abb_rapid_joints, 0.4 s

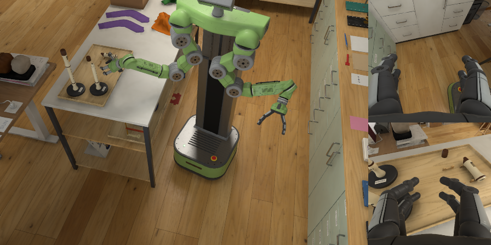R joints 55 -30 58 90 -7 -86 149, 254 -660 103, -3 -82 -57, -100 4 0, 41, tips 19 -28 147, 18 29 147, -18 28 147, -18 -29 147. L joints 104 -51 79 83 118 -152 68, 204 463 80, 77 -1 -64, -4 -100 -3, 126, tips 18 74 147, 18 -74 147, -18 -74 147, -18 74 147. Torso joints 641. Base. Camera 1514 566 1607, -56 -29 -78, -46 89 1
T_ROB_R: MoveAbsJ [54.7,-29.8,58.2,90.4,-6.6,-86.0,149.2], vmax, fine, tool0;
T_ROB_R: g_MoveTo 41.2;
T_ROB_R: Set_thumb [18.7,-28.5,146.8];
T_ROB_R: Set_index [18.4,28.7,146.6];
T_ROB_R: Set_middle [-18.4,28.4,146.6];
T_ROB_R: Set_ring [-18.4,-29.1,146.5];
T_ROB_L: MoveAbsJ [104.4,-51.3,78.9,82.7,118.0,-152.1,67.9], vmax, fine, tool0;
T_ROB_L: g_MoveTo 126.1;
T_ROB_L: Set_thumb [18.4,74.0,146.6];
T_ROB_L: Set_index [18.4,-74.1,146.5];
T_ROB_L: Set_middle [-18.4,-74.1,146.5];
T_ROB_L: Set_ring [-18.4,74.1,146.5];
Set_torso [640.8];
Set_base [0.0,0.0,0.0];

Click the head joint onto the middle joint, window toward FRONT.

T_ROB_R: MoveAbsJ [73.3,-13.5,69.0,66.6,26.8,-114.8,145.0], vmax, fine, tool0;
T_ROB_R: g_MoveTo 41.0;
T_ROB_R: Set_index [18.4,28.1,146.6];
T_ROB_R: Set_middle [-18.4,28.1,146.2];
T_ROB_R: Set_ring [-18.4,-29.2,146.5];
T_ROB_L: MoveAbsJ [104.4,-51.3,78.9,82.7,117.9,-152.1,67.9], vmax, fine, tool0;
